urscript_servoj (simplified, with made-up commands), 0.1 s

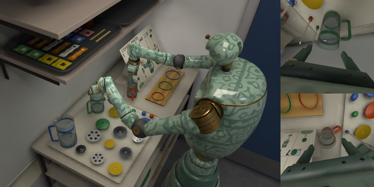R joints 66 10 -44 64 98 -139 77, 576 -139 156, 0 0 -100, -17 99 0, 91. L joints 56 10 -28 70 62 -84 14, 680 105 181, 56 -38 -74, 57 82 1, 96. Torso joints 392. Base. Camera 5 1010 1165, 30 -68 -66, -89 -46 6
right: servoj([1.1545, 0.1818, -0.7603, 1.1234, 1.7049, -2.4246, 1.3525])
right: rq_move(44)
left: servoj([0.9768, 0.1771, -0.4951, 1.2177, 1.0805, -1.4666, 0.2414])
left: rq_move(32)
set_torso([0.392])
set_base([0.000, 0.000, 0.0000])

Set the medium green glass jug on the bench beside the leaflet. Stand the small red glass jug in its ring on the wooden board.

right: servoj([1.1319, 0.1740, -0.7559, 1.1006, 1.6393, -2.3665, 1.2931])
left: servoj([0.9804, 0.1593, -0.5034, 1.1588, 1.0562, -1.4102, 0.2008])
set_base([0.000, 0.000, 0.0001])
